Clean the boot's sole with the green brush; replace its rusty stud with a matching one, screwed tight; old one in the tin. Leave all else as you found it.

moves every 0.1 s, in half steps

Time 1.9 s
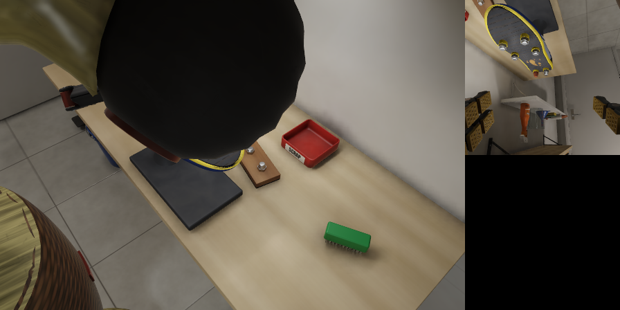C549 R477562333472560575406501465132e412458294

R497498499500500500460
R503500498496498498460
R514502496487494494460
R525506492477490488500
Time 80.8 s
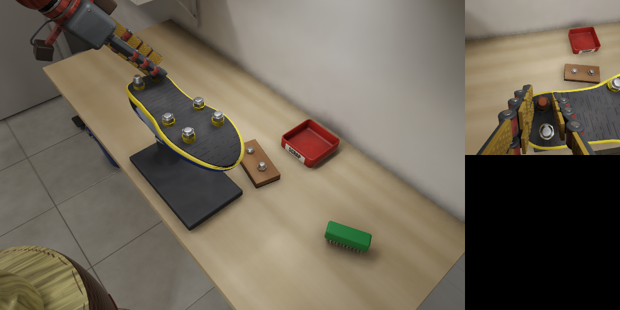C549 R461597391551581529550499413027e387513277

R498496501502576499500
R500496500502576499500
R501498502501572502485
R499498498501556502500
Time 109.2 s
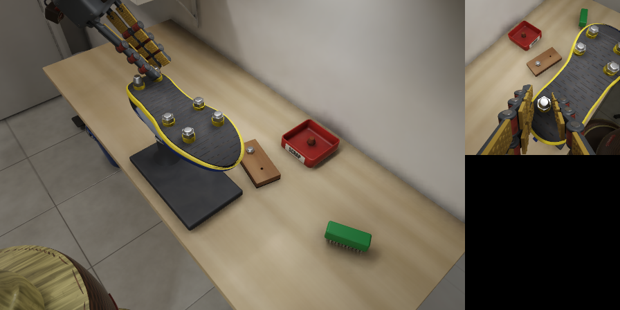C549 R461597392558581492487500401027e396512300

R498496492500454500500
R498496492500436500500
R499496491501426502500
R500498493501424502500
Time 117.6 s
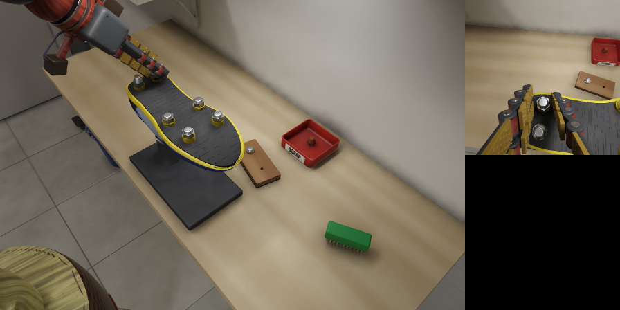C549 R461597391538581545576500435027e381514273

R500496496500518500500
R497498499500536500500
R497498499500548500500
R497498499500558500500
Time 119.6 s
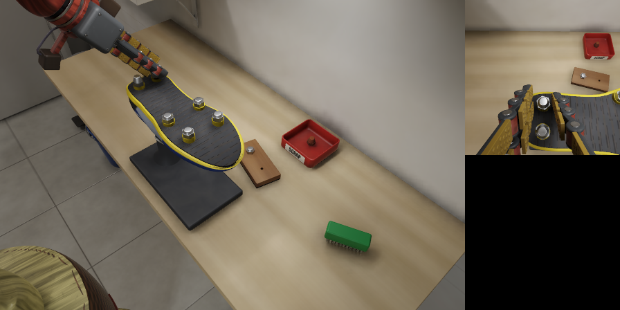C549 R461597391541581542571500430027e383514274

R502496496500472500500
R501496497500496500500
R498498497500520500500
R496498498500538500500
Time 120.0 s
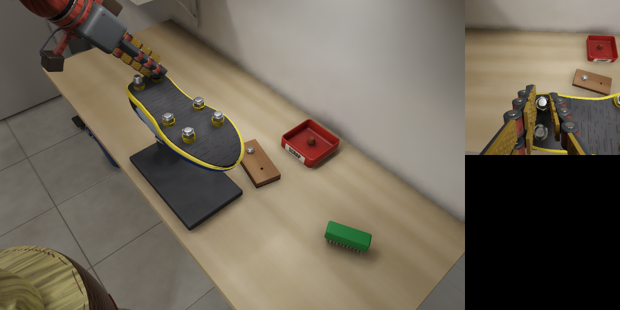C549 R461597391542581540569500428018e382514274

R497498499500550500500
R497498499500560500500
R497496499502570499500
R498496501503576501500
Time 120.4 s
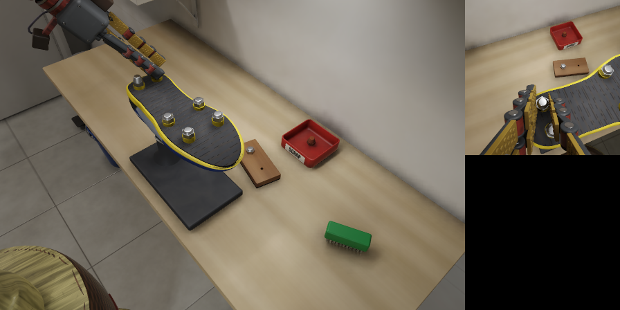C549 R461597391557581516529498404017e390513281

R500496500503576501500
R500496500504568500510
R500496500504550500500
R502496499504528500500
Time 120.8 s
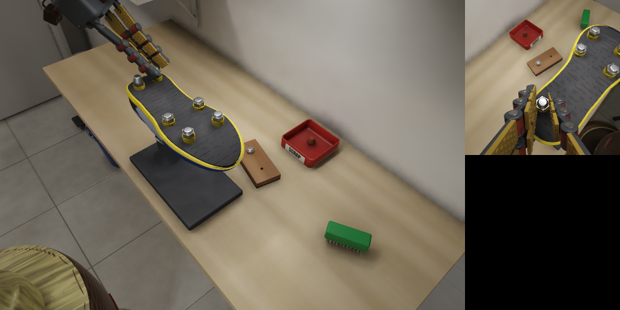C549 R461597392558581490485499401017e396512298

R501496497503502501500
R500496496502476499500
R499496494502450499500
R499496494502432499500
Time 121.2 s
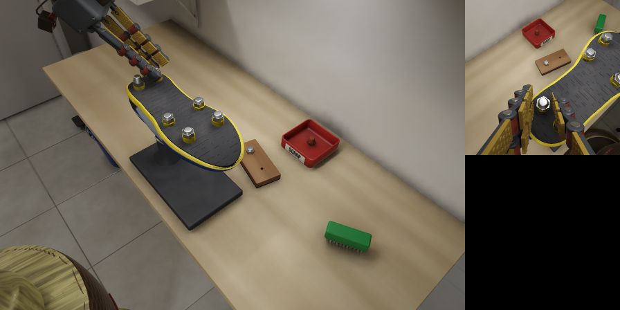C549 R461597392559581505509499400027e394512292

R500496493502424499500
R500498493501424502500
R500498496501430502500
R501496497500440500500
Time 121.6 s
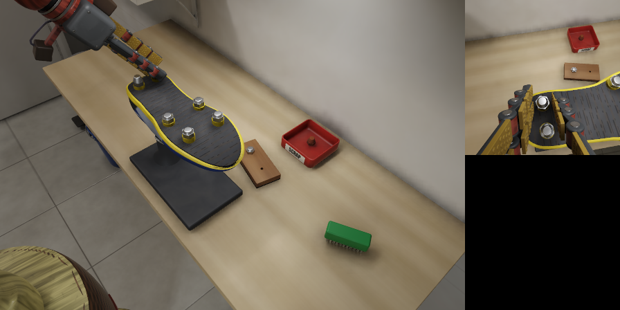C549 R461597391547581534558500418027e386514276

R501496497500448500485
R502496496500458500500
R502496496502474499500
R501498497500500500500
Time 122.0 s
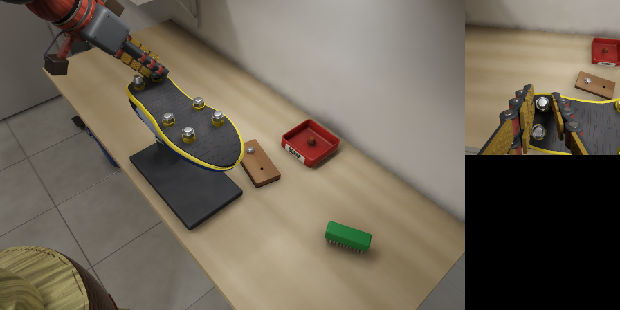C549 R461597391538581545576501435022e381514274

R498498497499522498500
R497496499499540498500
R497496499500550500500
R497496499501558502500
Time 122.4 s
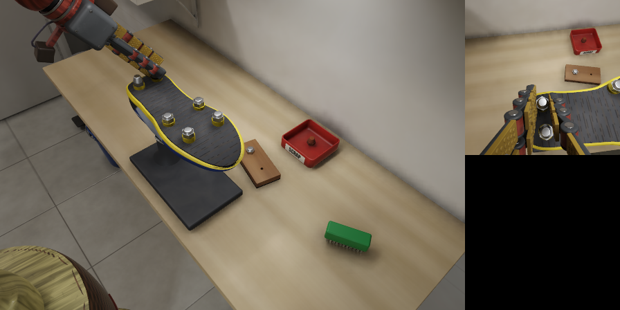C549 R461597391549581533557499418017e386514275

R497496499503568501500
R497494499503574501500
R500494500503574501500
R500496500503568501510
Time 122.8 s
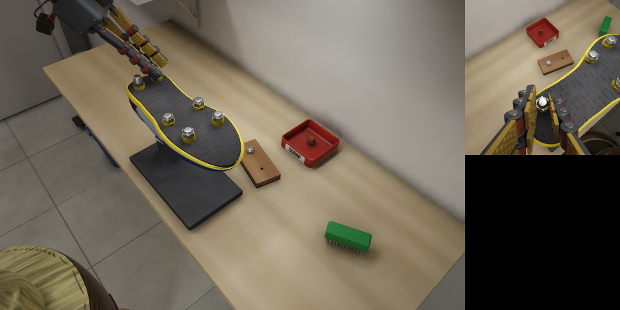C549 R461597392558581499501498400017e394512291

R500496500503550498500
R502496499503530498500
R501496497504514500500
hold
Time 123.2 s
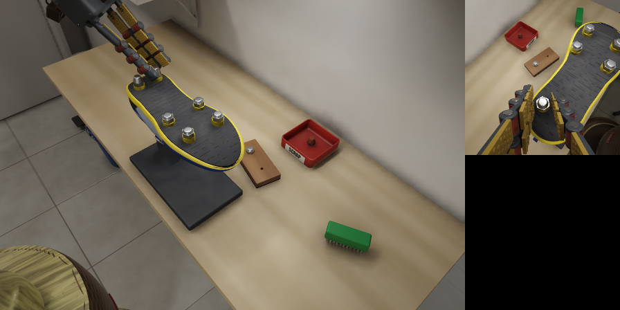C549 R461597392558581489481500402027e396512301

hold
hold
hold
hold
R499496498500488500500
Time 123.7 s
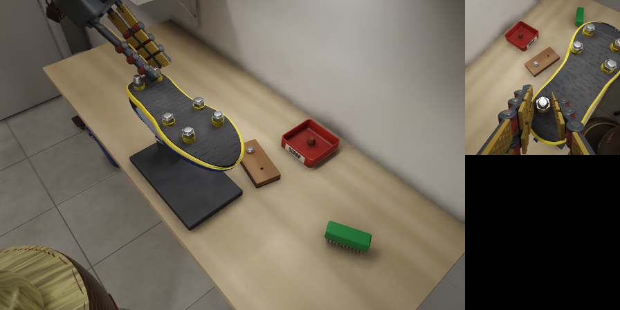C549 R461597392558581490482500402027e396512300

R499498498498474501500
R499496494500454500500
R499496491500436500500
R499494491500426500500
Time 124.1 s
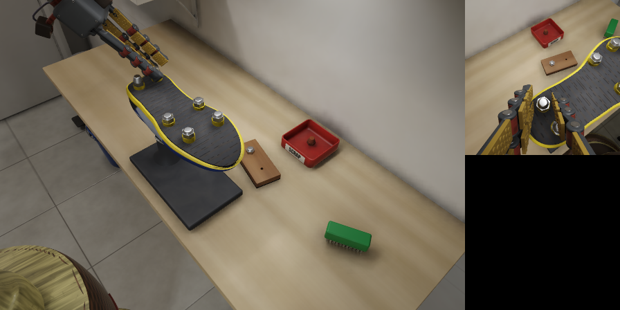C549 R461597392558581507513499401027e393512288

R499496494500422500500
R500498496500428500500
R501498497500438500500
R501496497501446502485
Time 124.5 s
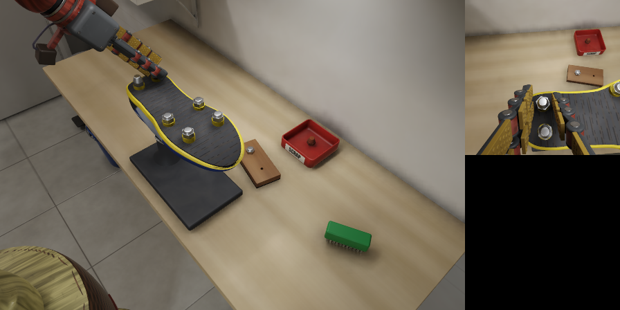C549 R461597391545581537564500423027e385514275

R501496497500456500500
R502496496502470499500
R500498496500494500500
R498498497500518500500
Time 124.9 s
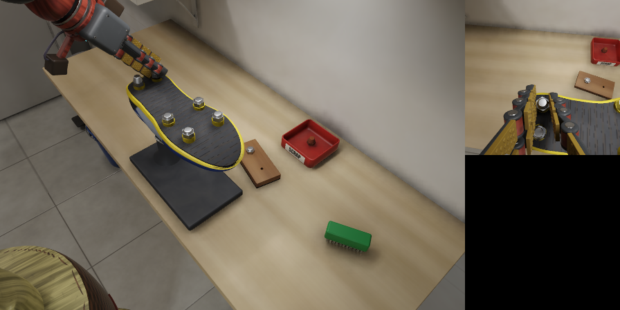C549 R461597391539581543574500433018e381514274

R496496498500538500500
R496496498500548500500
R497496499500556500500
R497496499503568501500
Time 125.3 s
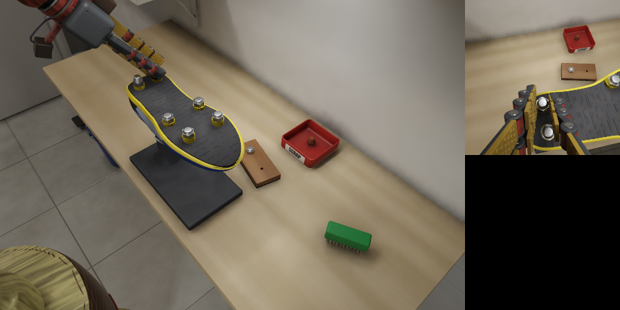C549 R461597391553581525544499410017e387514277

R497496499503574501500
R498496501503576501500
R500496500502572499510
R500496500502554499500
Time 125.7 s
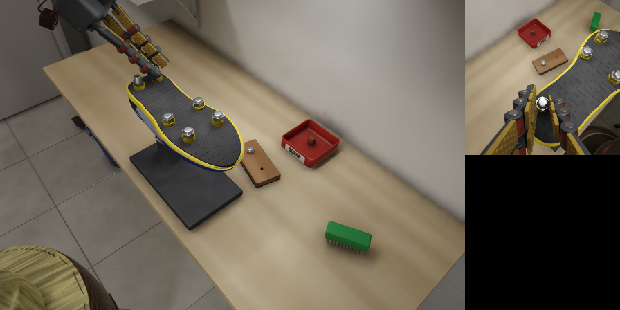C549 R461597392558581494492498400017e395512295

R500496500503534498500
R501498497504506500500
R501498495502480499500
R500496493500454500500
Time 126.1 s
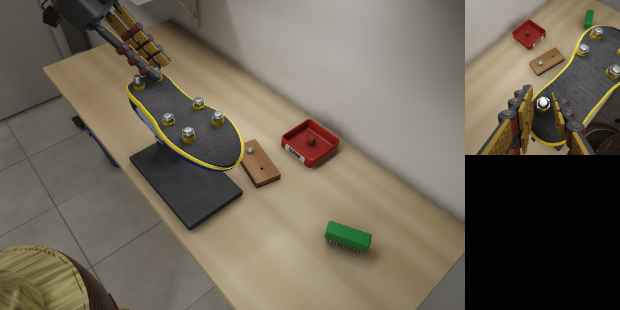C549 R461597392559581496494500400027e395512297

R499494494500436500500
R499494494500426500500
R499496494500422500500
R500498496501428502500
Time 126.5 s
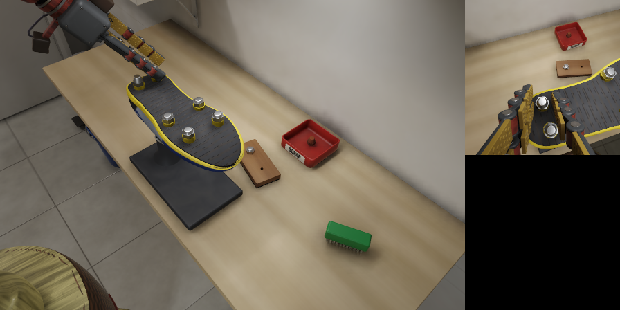C549 R461597391552581527547499411027e389513279

R501498497501438502500
R502496499500446500485
R501496497500458500500
R502496496502470499500
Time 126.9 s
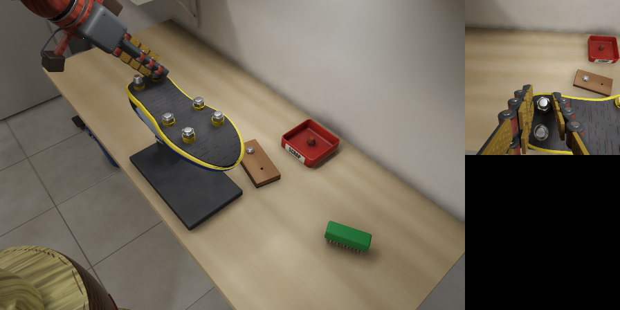C549 R461597391539581544575500433027e382514274

R500498496500494500500
R498496497500518500500
R497496499499536498500
R497498499500548500500
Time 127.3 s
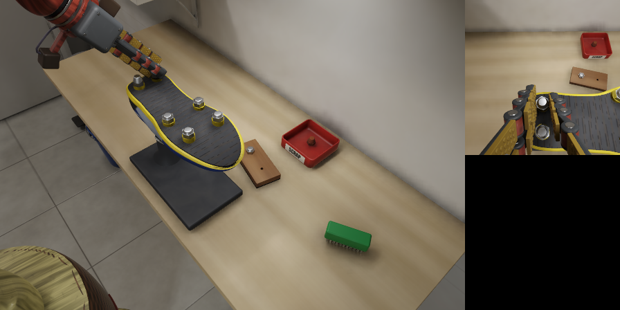C549 R461597391546581536563499423018e383514274

R498496501500558500500
R498496501503570501500
R498496501503576501500
R501496502503576501500
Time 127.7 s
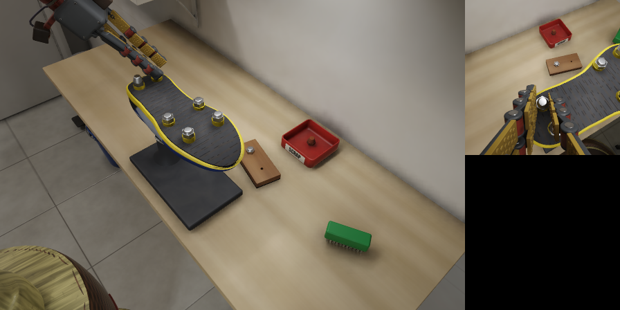C549 R461597391558581508516498401017e392512285

R501496502504570500510
R501496502503552498500
R502496499503530498500
R502496499504504500500
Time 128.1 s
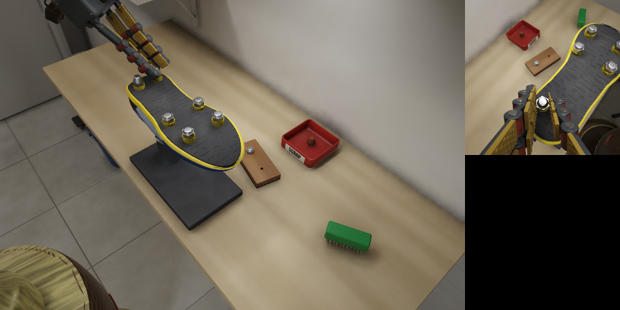C549 R461597392558581490484499401020e396512300

R501496497503478501500
R500496493502452499500
R499496491502434499500
R498496492500426500500
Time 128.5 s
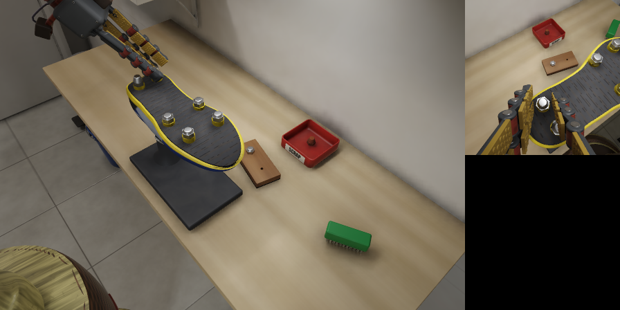C549 R461597391557581512521500402027e393512288

R499496494500422500500
R501498497500430500500
R501496497500440500500
R501496497500446500485
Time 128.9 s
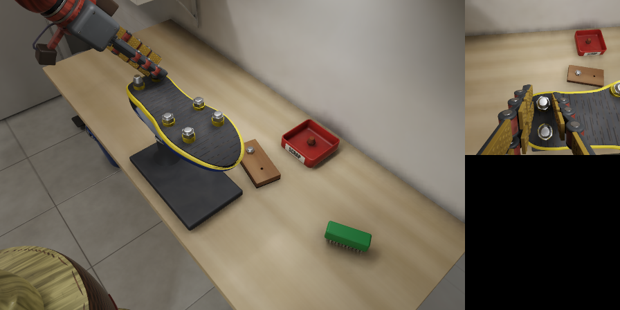C549 R461597391545581537565499424027e385514275

R502496496500458500500
R502496496502472499500
R500498496500496500500
R498496497500520500500
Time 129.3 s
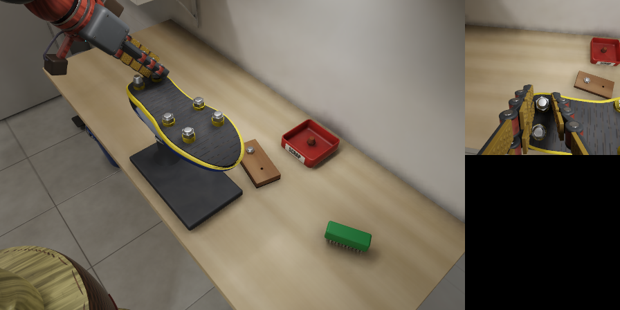C549 R461597391539581543574500433023e381514274

R497496499500538500500
R497498499500550500500
R498498501500558500500
R498496501503570501500
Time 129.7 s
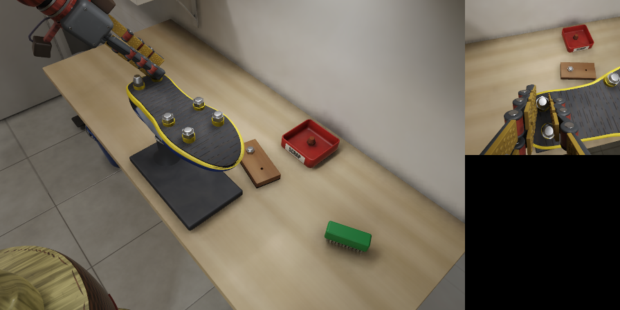C549 R461597391553581524543499410017e388513277

R500496500503578501500
R501496502503576501500
R501496502504568500510
R501496502504550500500
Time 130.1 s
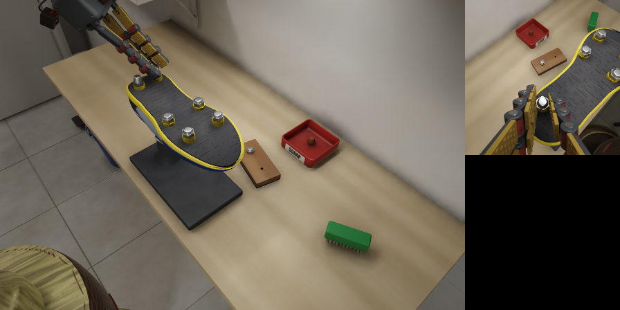C549 R460597392558581493491498400017e395512296

R502496499504530500500
R502496499503514498500
R501498497502504499500
hold
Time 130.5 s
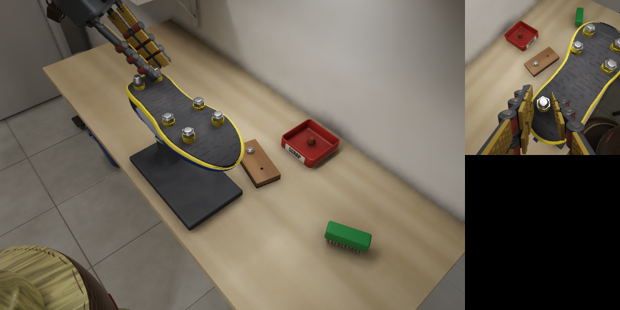C549 R461597392558581488481499402027e396512301

hold
hold
hold
R499496498500488500500
R499498498500474500500
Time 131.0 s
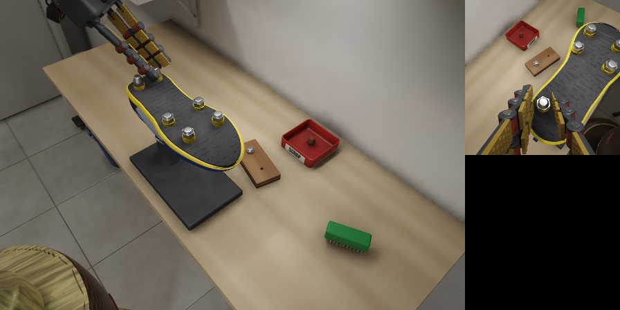C549 R461597392558581490484499401027e396512300

R499496494502454499500
R499496491502436499500
R499494491501426502500
R499496494501424502500
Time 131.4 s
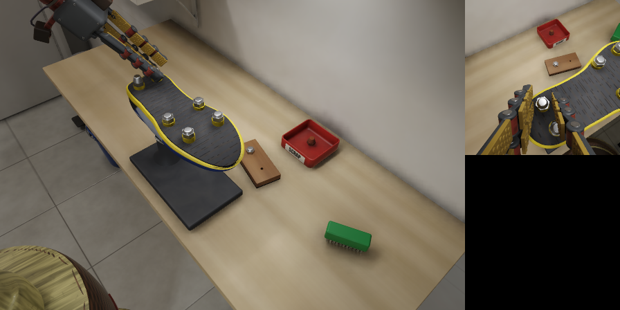C549 R461597391556581515527500404027e391513283

R501498497500428500500
R501498497500438500500
R501496497500446500485
R501496497500456500500
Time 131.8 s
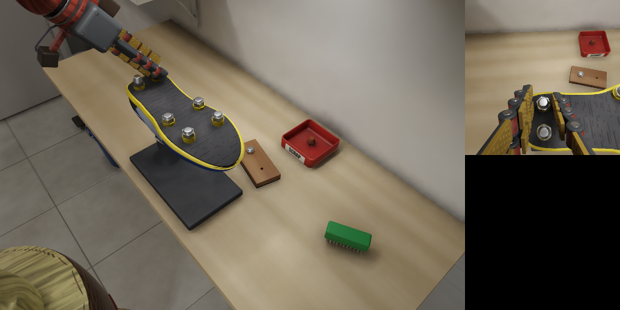C549 R461597391545581537564500423027e383514274

R502496496500470500500
R500498496500494500500
R498496497500518500500
R496496498500538500500
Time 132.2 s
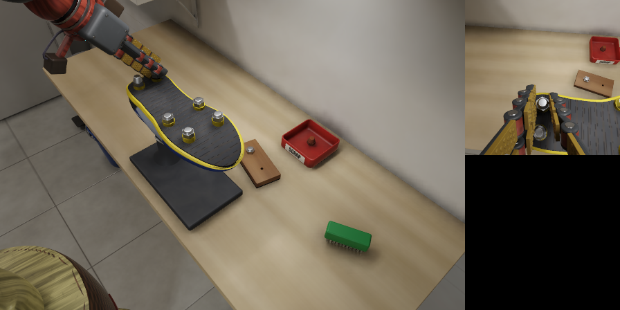C549 R461597391540581542572500431018e382514274

R497496499500548500500
R497496499502556499500
R497496499502568499500
R498496501503574501500
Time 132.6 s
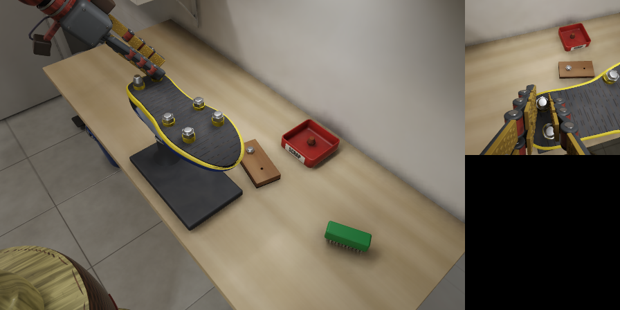C549 R461597391554581522538499407017e390513280

R498496501503576501500
R501496502502572499510
R501496502502554499500
R502496499503534498500
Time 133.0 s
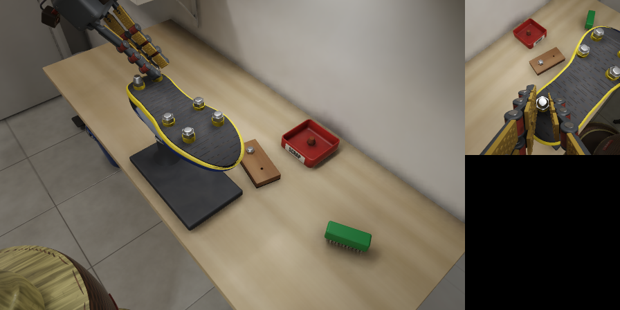C549 R461597392558581492489499401017e396512298

R502496499503506498500
R501498497502480499500
R500496493502454499500
R498494492502436499500
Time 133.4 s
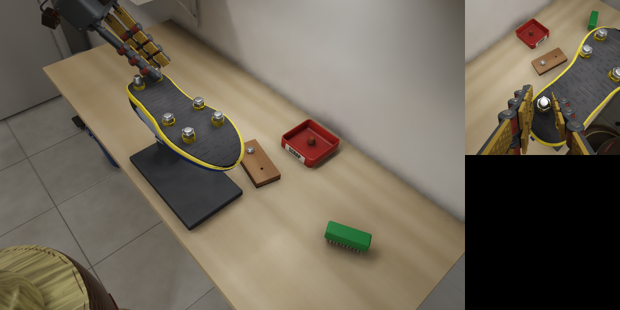C549 R461597392559581500500500400027e394512293

R498494492500426500500
R500496496500422500500
R501498497501428502500
R501498497501438502500
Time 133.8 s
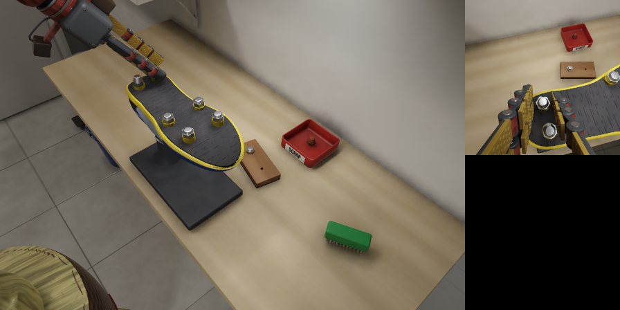C549 R461597391550581530552500414027e387514276

R502496496500446500485
R502496496499458498500
R502496496502472499500
R498498497500494500500
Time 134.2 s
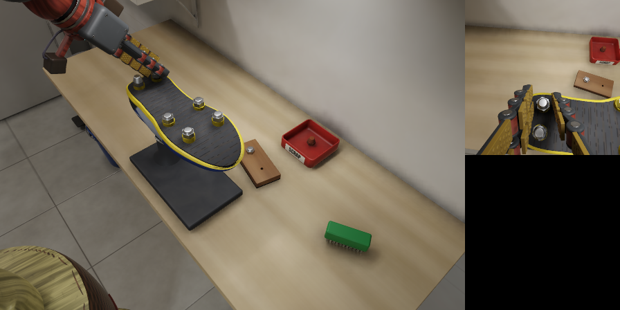C549 R461597391538581544576500435027e381514274

R498496497500516500500
R496496498500536500500
R497496499500548500500
R497496499500558500500
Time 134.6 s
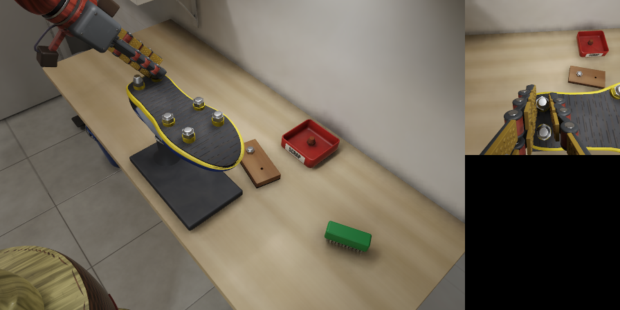C549 R461597391547581534559500419017e385514275

R498496501503568501500
R498496501503574501500
R500496500503574501500
R501496502502570499510
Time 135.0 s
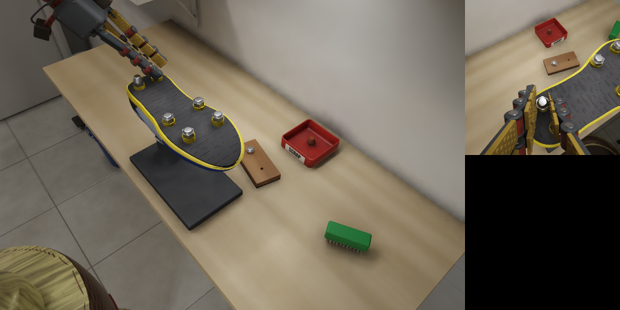C549 R460597391558581505510499401017e393512290

R501496502502554499500
R502496499504534500500
R502496499504506500500
R500498496502480499500
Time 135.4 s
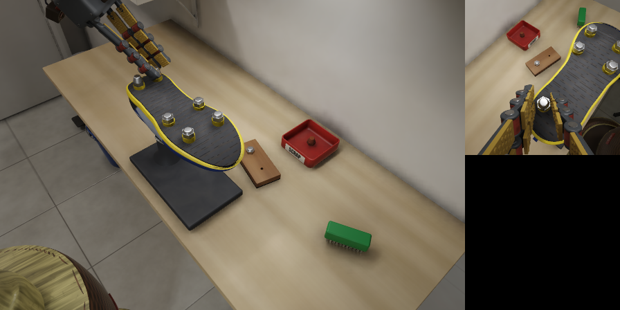C549 R461597392558581490483500401023e396512299

R499498494500454500500
R498496492500436500500
R500494493502426499500
R500496493501422502500
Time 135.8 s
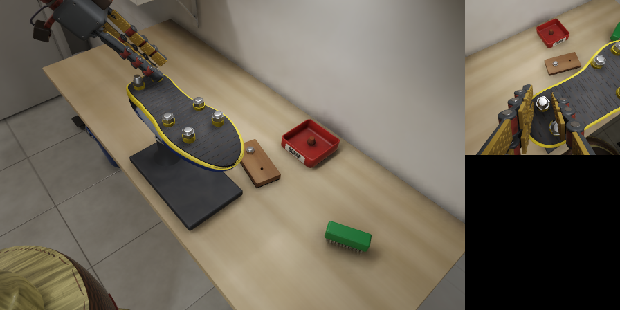C549 R460597391558581511519499402027e391513284

R500498496501428502500
R501498497500438500500
R501496497500446500485
R501496497500456500500
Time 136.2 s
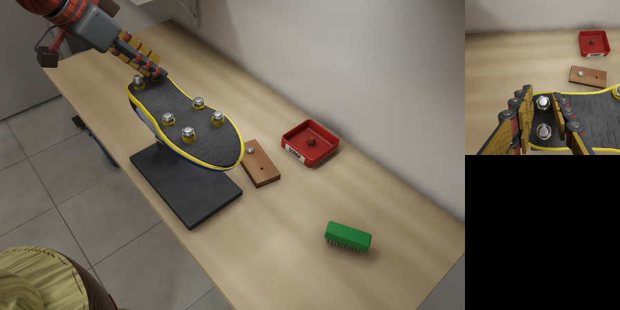C549 R461597391543581539568500426027e383514274

R502496496502470499500
R501498497500494500500
R499496498500518500500
R497496499499538498500
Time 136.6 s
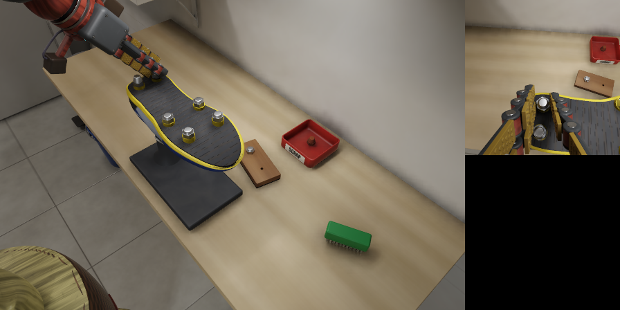C549 R461597391540581542572500431019e382514274

R497496499500548500500
R497496499500556500500
R498496501503568501500
R498496501503578501500
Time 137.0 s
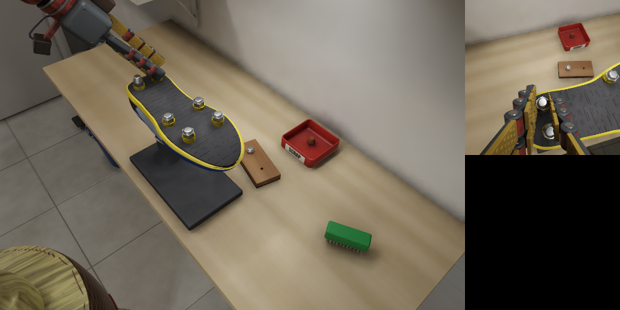C549 R461597391554581521538499407017e390513280

R498496501503578501500
R501496502502570499510
R500496500503552498500
R502498499503534498500
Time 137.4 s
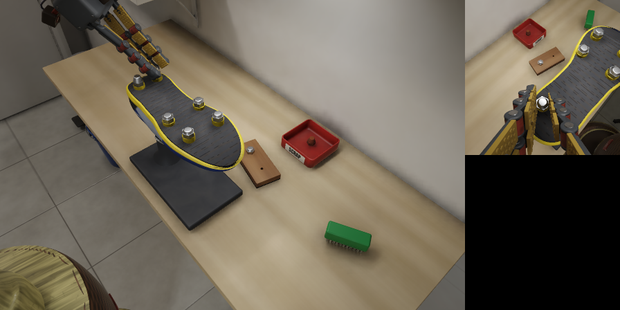C549 R461597392558581492488499401017e396512298

R502498499503516498500
hold
R501496497
hold
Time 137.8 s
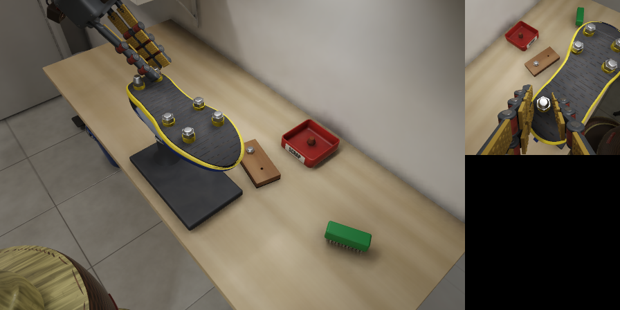C549 R461597392558581489481500402027e396512301

hold
hold
R498498497500488500500
R500498496500474500500
